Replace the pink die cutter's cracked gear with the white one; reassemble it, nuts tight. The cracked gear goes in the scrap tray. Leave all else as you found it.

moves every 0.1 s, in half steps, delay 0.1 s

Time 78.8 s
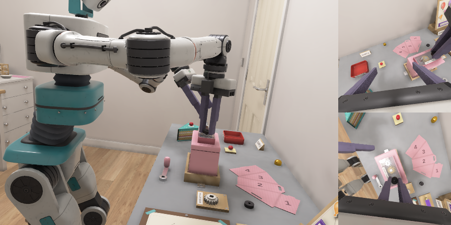C514 R535561440500600499591500458022e491503381 L541554486560577476463500407128e477541562

R500500502502392500500
R500500502502392500500
R500500502500390500500
R500500502500390500500
R500500502500392500500
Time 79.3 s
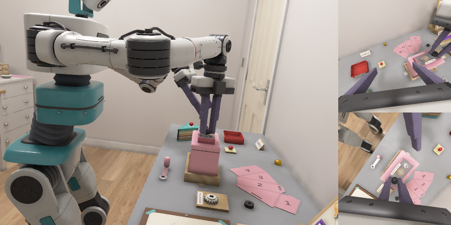C514 R535561440500600500588500548022e491504381 L541554486560577476463500407128e477541562

R498500502500392500500
R498500502500390500500
R498500502500390500500
R498500502500390500500e500494500 Le502500500
R498500500500390500500
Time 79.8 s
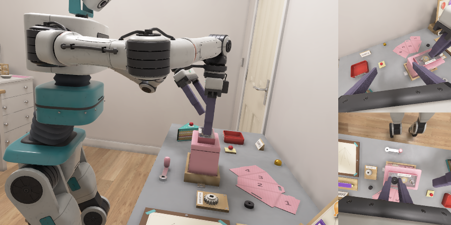C514 R535561441500600500503500600022e490504380 L541554486560577476463500407128e477541562

R498500500498392500500
R498500500498400500511
R498500500500438500500
R498500500500478500500
hold
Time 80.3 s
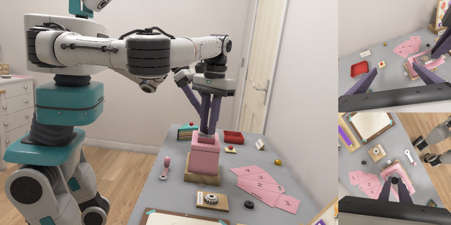C514 R535561441500600501430499572030e491504380 L541554486560577476463500407128e477541562

R500500500498508500500
R502500500498546500500
R502500500500584500500
R500500500500602500500
R500500498500606500500
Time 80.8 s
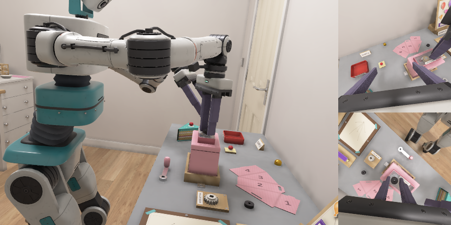C514 R535561441500600500476500597033e491504381 L541554486560577476463500407128e477541562

R500500500500606500500
R500500500500606500500
R500500500500606500500e500496500
R500500500500606500500
R500500500500604500500
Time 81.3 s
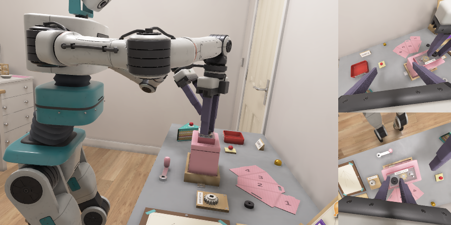C514 R535561441500600500562500578033e491504381 L541553486560577476463500407128e477541562

R500502500500604500500
R500500500500606500500
R500500500500606500500
R500500500500606500500
R500500500500598500500e498492498
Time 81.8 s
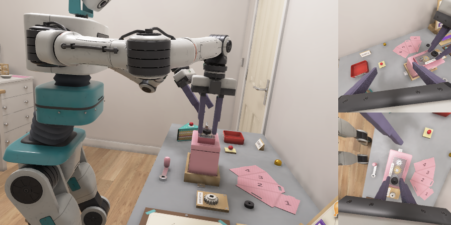C514 R535562441500600500599500489033e491504381 L541554486560577476463500407128e477541562

R500500500500560498500
R500498500500520498500
hold
R500500500500500500467
hold
hold
